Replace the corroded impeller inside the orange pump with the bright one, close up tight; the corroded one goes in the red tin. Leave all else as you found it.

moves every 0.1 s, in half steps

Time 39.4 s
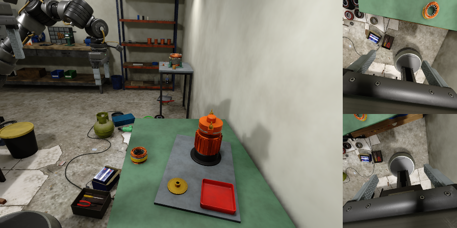C527 R397526364500600500499500400110e329471329 L425564453500600500499500400110e364494473

hold
R500494500 L500494500
R500482500e500482500 L500482500e500482500
R500464500e500464500 L500464500e500464500
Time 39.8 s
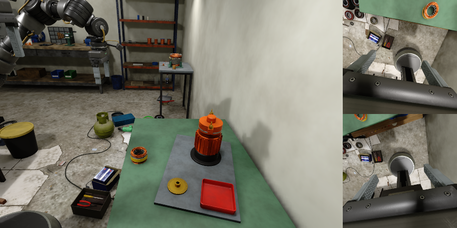C527 R398524364500600500499500400110e329470329 L425561453500600500499500400110e364493472

R498448500e498450500 L500448498e500450498
R498440500e498452504 L498440498e498448494
R498444500e498454502 L498444500e498450494
R500452498e500456500 L500452500e500454498
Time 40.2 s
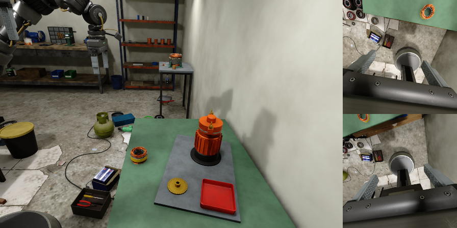C527 R397513364500600500499500400110e329461330 L425551453500600500499500400110e363483472

R500458500e500454498 L500458500e500456502
R502460500e502454498 L500460500e502456504
R500470500e504456496 L500470500e503462510
hold
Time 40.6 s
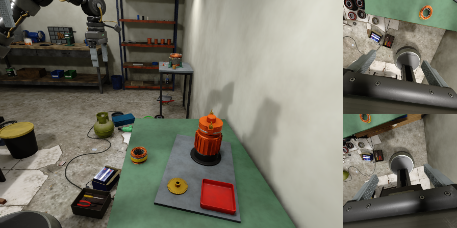C527 R397507364500600500499500400110e329452329 L425544453500600500499500400110e364475472

hold
hold
hold
hold
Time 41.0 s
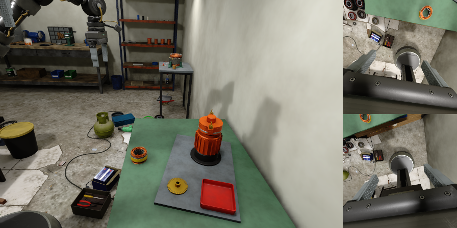C527 R397507364500600500499500400110e329451329 L425544453500600500499500400110e364474473

L498498500
B503500498
B512500493
B523500485
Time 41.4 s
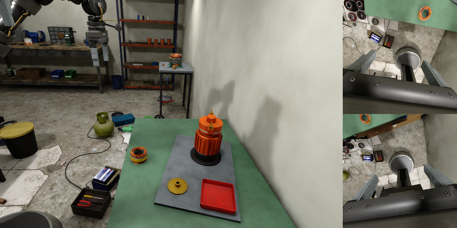C527 R399506363501600500498500400110e331451329 L427543452501600500498500400110e366474472

B534499478
R514506495 B544499472
L510504495 B552498468
B560498463
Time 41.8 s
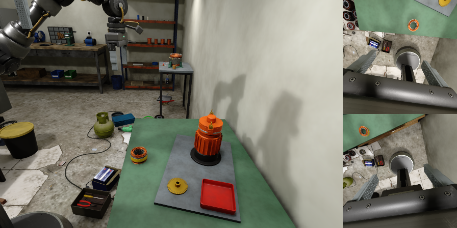C527 R417507352500600500490500401110e344451324 L453544438500600500490500401110e390474465

B564498460
B569497458
B571497455
L503500495 B571497456
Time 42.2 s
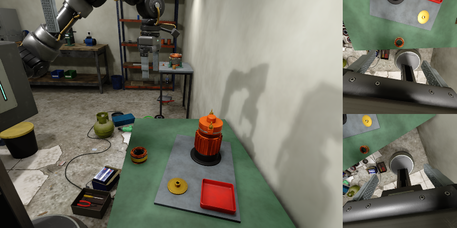C527 R441507334500600500477500403110e364451316 L488544415500600500477500403110e427474449

B569497458
B565497459
B561498463
B554498468
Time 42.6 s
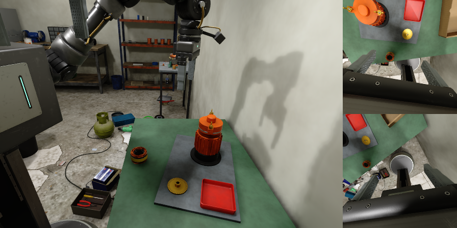C527 R459507316500600500467500405110e383451305 L514544392500600500467500405110e462474430

B545499472
B536499477
L493496503 B525499484
R492496506 L492496506 B514499490
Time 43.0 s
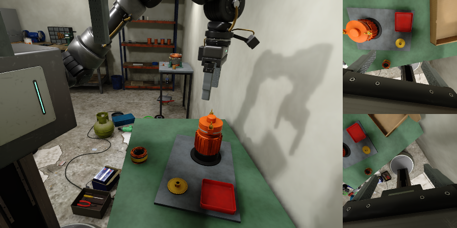C527 R471507302500600500461500408110e393451297 L531544374500600500461500408110e481474417

hold
hold
hold
hold
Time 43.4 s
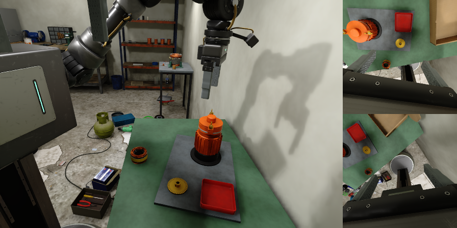C527 R470506304500600500461500408110e394451297 L530544375500600500461500408110e482474416

hold
B500500500 E501500
E514500
E541500
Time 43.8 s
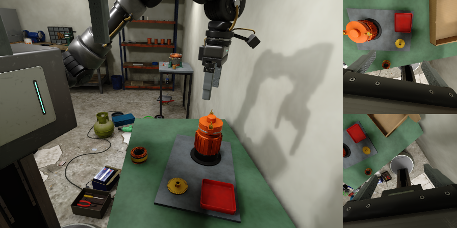C527 R471507303500600500461500408110e394451297 L531544375500600500461500408110e482474416

E576500
E609500
E633500
E643501
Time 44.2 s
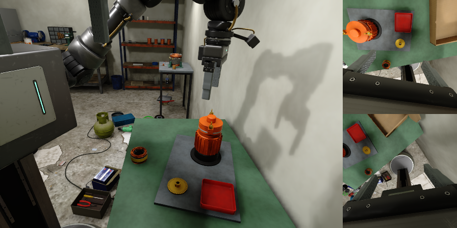C527 R471507303500600500461500408110e394451297 L531544375500600500461500408110e482474416

E640501
E623501
E593500
E556500
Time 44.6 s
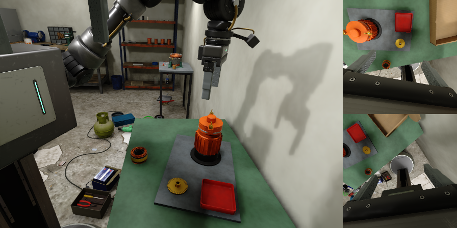C527 R470507303500600500461500408110e394451297 L531544375500600500461500408110e482474416

hold
hold
hold
hold
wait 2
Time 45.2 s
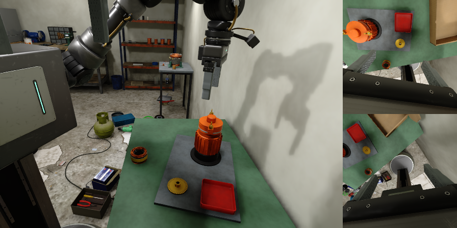C527 R470507303500600500461500408110e394451297 L531544375500600500461500408110e482474416

L507516519500510500480
L515534540500524500500
L527558571500548500500
L534570589500572500500
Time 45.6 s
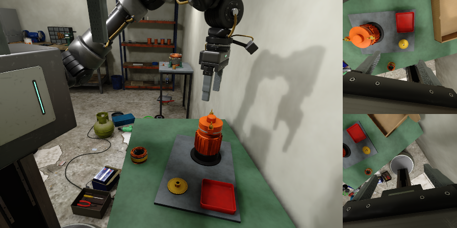C527 R470507303500600500461500408110e394451297 L533550381500600500447500415090e484477422

L540582603500592500500e524540571
L540584603500602500500e528552572
L540586603500608500500e532564574
L540584603500606500500e529570570
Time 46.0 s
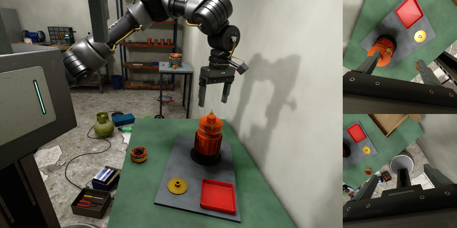C527 R470507303500600500461500408110e394451297 L541566401500600500407500464090e489486436

L537578596501592498500e524564560
L533570584501572498500e517556548
L524554567501550498500e514544535
L519540549500532500500e510536525
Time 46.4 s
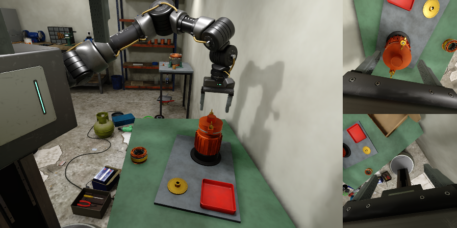C527 R471507303500600500461500408110e394451297 L547580418500600500401500515090e493497446

L511522528e506520513
Le503510507
L500500500501500498500
hold
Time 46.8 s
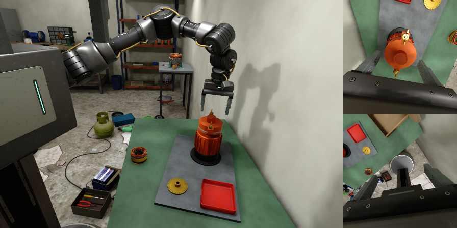C527 R471507303500600500461500408110e394451297 L549583421500600500402500521090e494500448

hold
L492508479500500500460
L486520458500500500460
L481532443500500500460
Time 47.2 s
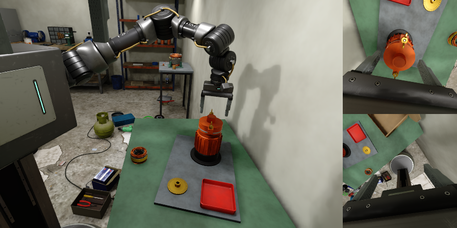C527 R470507303500600500461500408110e394451297 L547584418500600500402500521089e494501447

L482538446
L487544464500500500460
L492548486500500500474e515536502
L498536499e512534507
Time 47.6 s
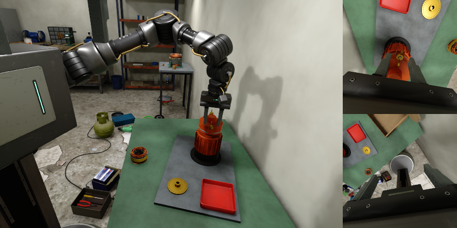C527 R470507303500600500461500408110e394451297 L545591410500600501402500521042e497505446

L501522503
hold
hold
hold
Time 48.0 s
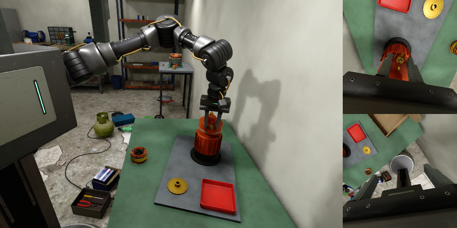C527 R471507303500600500461500408110e394451297 L545595411500600500402500521034e498508447

L498498499500500500466
L500500500
hold
hold
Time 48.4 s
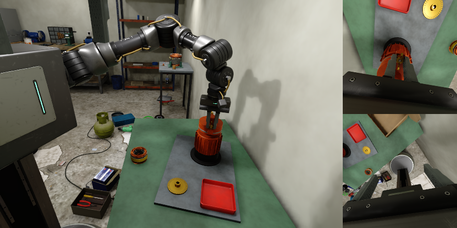C527 R470507303500600500461500408110e394451297 L545595411500600500402500521017e498508447

hold
hold
L500500500500476500500
L500500500500434500500
L500500500500398500500
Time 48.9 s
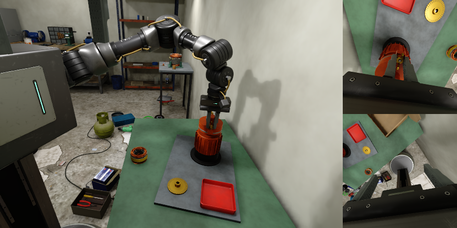C527 R470507303500600500461500408110e394451297 L545595411500600500400500505017e498509447

L500500500500384500500e504516505
L500500500500384500500
L500500500500382500500e502510504
L500500500500382500500e500500500
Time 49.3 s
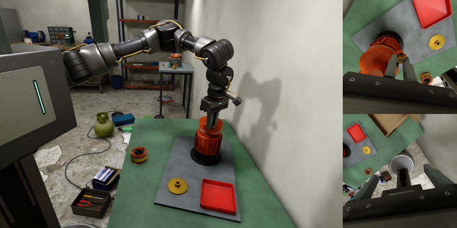C527 R470507303500600500461500408110e394451297 L545595411500600500425500433016e499512448

L500500500500382500500
L500500500500406500500
L500500500500446500500
hold
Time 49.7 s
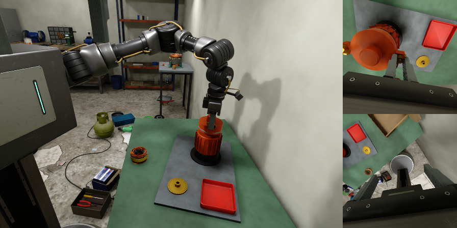C527 R470507303500600500461500408110e394451297 L545595411500600500478500403016e499513448

hold
hold
L500500500500500500510
hold
hold
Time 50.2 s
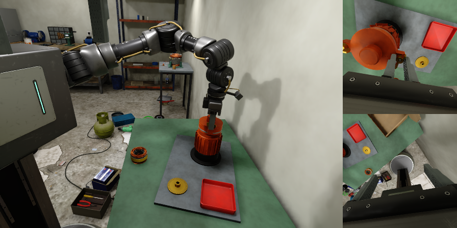C527 R470507303500600500461500408110e394451297 L545595411500600500479500402025e499513448

hold
L500500500
hold
L500490500
L500474500e493476496
L503462502e489462491
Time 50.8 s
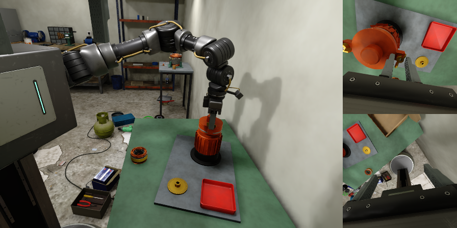C527 R471507303500600500461500408110e394451297 L545593411500600500479500402026e499512448

L508462505e490464489
L516474512500500500474e495478490
L528488520
L525504525
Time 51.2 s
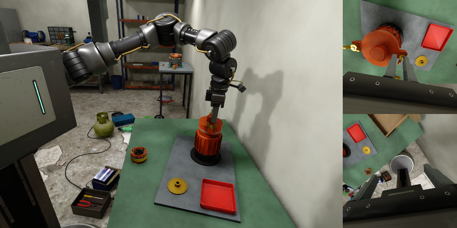C527 R470507303500600500461500408110e394451297 L547588412500600500479500402016e498507446

L507516526
L485522521
L470520514
L458514502
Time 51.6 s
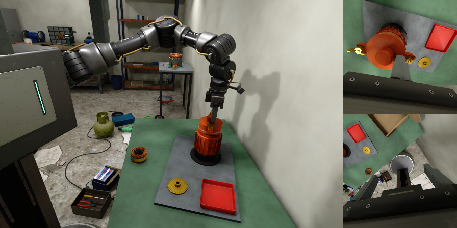C527 R471507303500600500461500408110e394451297 L547591417500600500479500402000e497509450

L450508485
L456502465
L472500447
L496498441500500500500
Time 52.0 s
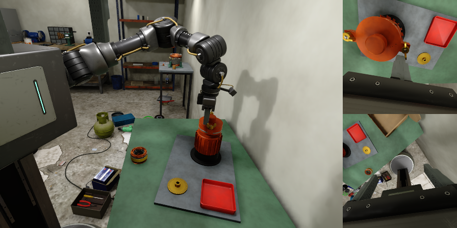C527 R471507303500600500461500408110e394451297 L539593412500600500479500402000e496509452

L523498444
L547498463e520494442
L560500488
L558500517
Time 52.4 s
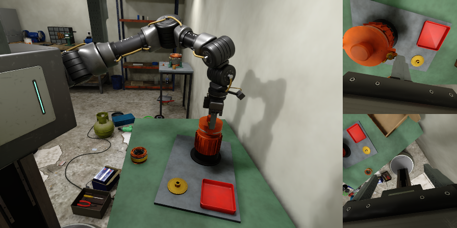C527 R470507303500600500461500408110e394451297 L546592404500600500479500402000e500508442

L544502544
L515500559
L490500562
L465498549
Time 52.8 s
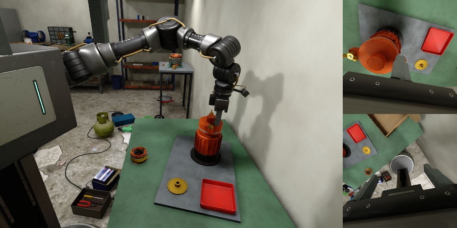C527 R471507303500600500461500408110e394451297 L550592413500600500479500402000e499510445

L445500527
L441498496
L446498469e489490514
L468498449
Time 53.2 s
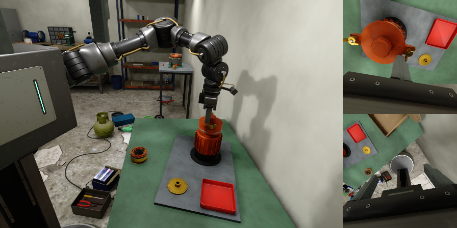C527 R470507303500600500461500408110e394451297 L541592415500600500479500402000e495509454

L494498437
L522500443
L547498459
L557500488
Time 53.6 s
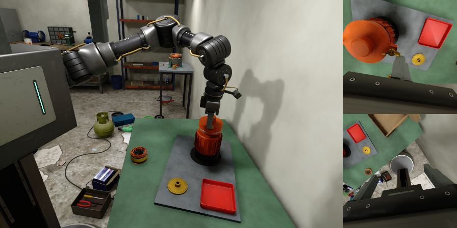C527 R470507303500600500461500408110e394451297 L541592406500600500479500402000e499508445

L559500515
L543500541
L519500557
L491498560
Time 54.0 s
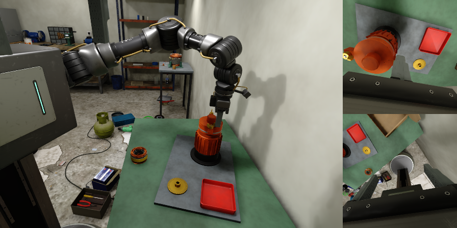C527 R471507303500600500461500408110e394451297 L551592409499600500479500402000e500510442

L466500552e475494562
L447500528e473490559
L439498500
L447498472
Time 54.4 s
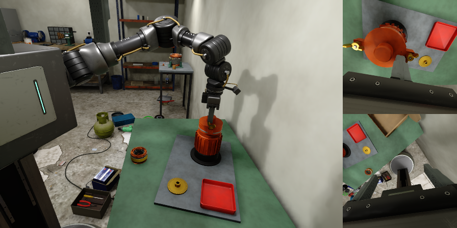C527 R471507303500600500461500408110e394451297 L543592416500600500479500402000e495509453

L466498448
L493500439
L520500442
L544498459
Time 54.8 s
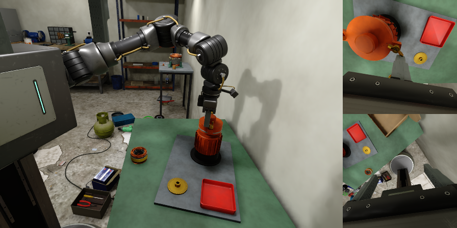C527 R470507303500600500461500408110e394451297 L539592408500600500479500402000e497508448

L557498484
L557500514
L546500540
L522500556e493498519
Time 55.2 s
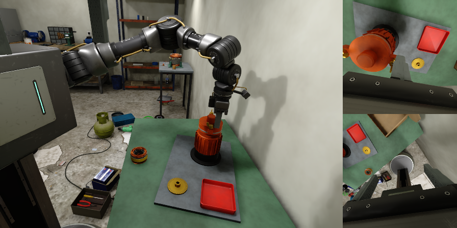C527 R471507303500600500461500408110e394451297 L550592407499600500479500402000e500509441

L494500562
L467500550
L446498530
L441498501
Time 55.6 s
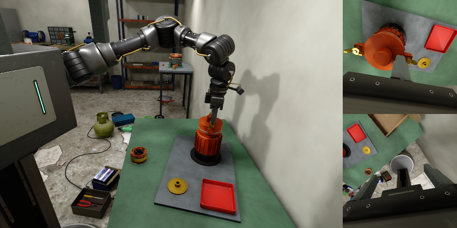C527 R471507303500600500461500408110e394451297 L546592416500600500479500402000e497509450

L445498475
L464498452
L490498440
L518500441
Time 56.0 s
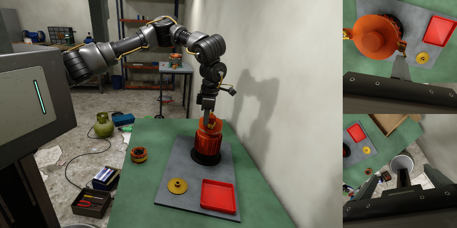C527 R470507303500600500461500408110e394451297 L539592410500600500479500402000e496508451

L544500456e523496437
L556500483e518496445
L561498512
L547500538
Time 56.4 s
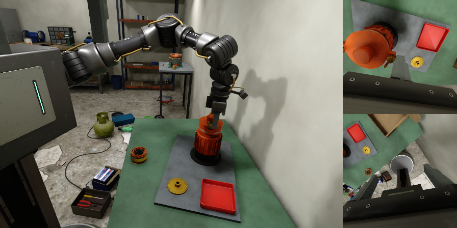C527 R470507303500600500461500408110e394451297 L548592405500600500479500402000e500508440

L525500555
L494500560
L467498553
L448498531
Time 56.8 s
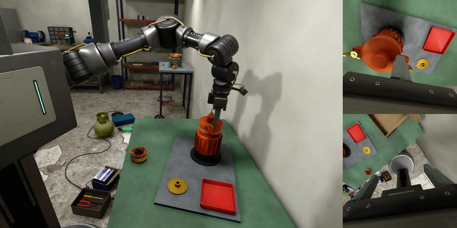C527 R471507303500600500461500408110e394451297 L549592415500600500479500402000e498509447

L440498502
L453490485
L476478482
L506474483500500500534
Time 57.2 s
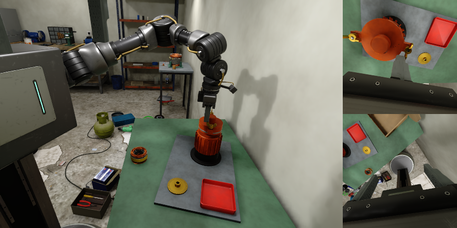C527 R470507303500600500461500408110e394451297 L540590415500600500479500402000e495508454

L529482473e512482458
L533492473
L521498482
hold
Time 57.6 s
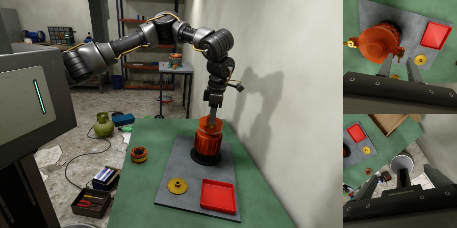C527 R471507303500600500461500408110e394451297 L545587410500600500479500402034e497505447

hold
hold
hold
hold
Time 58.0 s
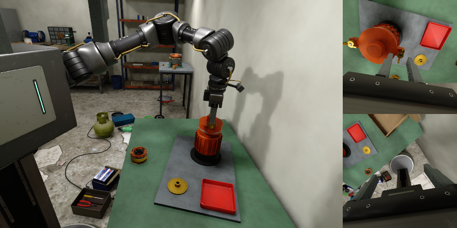C527 R470507303500600500461500408110e394451297 L545587411500600500479500402034e497505447

hold
L498510499
L498520499
L500530500
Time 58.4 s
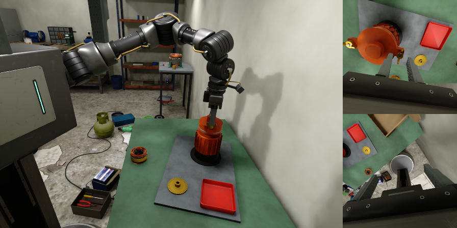C527 R470507303500600500461500408110e394451297 L545589410500600500479500402034e497506447

L502530501
L500524500
L498516499
hold
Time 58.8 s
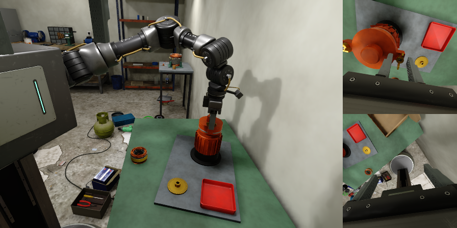C527 R471507303500600500461500408110e394451297 L545594411500600500479500402034e498509447

hold
hold
L500498500500500500466
hold
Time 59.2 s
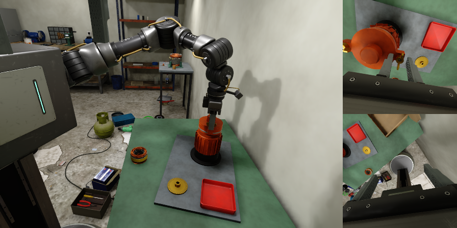C527 R470507303500600500461500408110e394451297 L545594410500600500479500402025e498509447

hold
L500500500
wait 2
L500498500
L500492500
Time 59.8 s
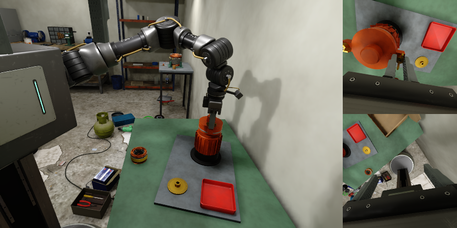C527 R470507303500600500461500408110e394451297 L545594411500600500479500402017e498509447

L500490500
hold
hold
hold
L492478497502502501500
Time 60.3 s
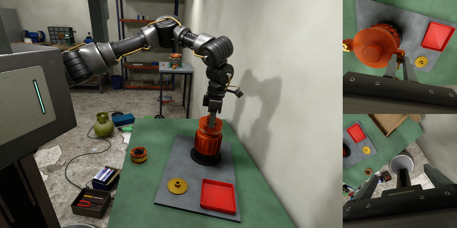C527 R470507303500600500461500408110e394451297 L545593411500600500479500402017e498509447

L479458496500506500500
L441456492500514500500
L401476488500522500500e469480549
L376500484502534501500e469490554
